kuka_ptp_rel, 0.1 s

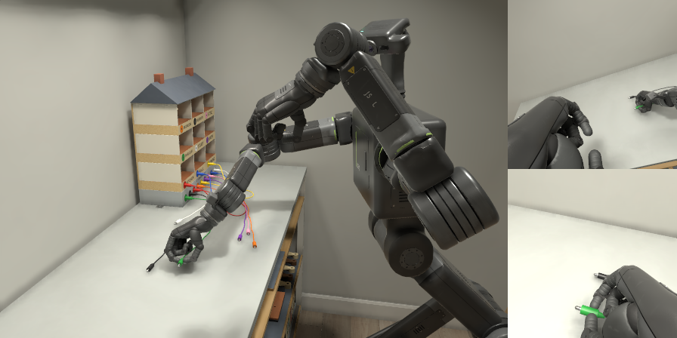R joints 83 8 -101 80 35 -50 117, 576 126 23, 9 52 -85, 98 -17 0, 0, tips 18 36 106, 19 56 108, 7 43 67, -10 40 59, -21 40 54. L joints 118 82 -58 116 107 -98 47, 337 328 400, 0 -29 -96, -100 0 0, 10, tips 17 -29 106, 18 -65 108, 6 -43 74, -10 -40 66, -21 -39 59. Torso joints 250. Base. Camera 365 1132 602, 2 -95 -30, -100 -2 -1

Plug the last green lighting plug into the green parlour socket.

R: PTP_REL {A1 1.47, A2 2.40, A3 1.01, A4 4.01, A5 0.80, A6 -3.50, A7 1.60}
R: GRIP(0.1)
R: SET_thumb({thumb_x 0.0, thumb_y -3.0, thumb_z 2.6})
R: SET_index({index_x -0.6, index_y 3.0, index_z 2.6})
R: SET_middle({middle_x 0.0, middle_y 0.0, middle_z -1.0})
R: SET_ring({ring_x 0.0, ring_y 0.5, ring_z -1.3})
L: PTP_REL {A1 -0.04, A2 0.00, A3 -0.02, A4 0.08, A5 -0.02, A6 0.05, A7 0.05}
L: GRIP(10.5)
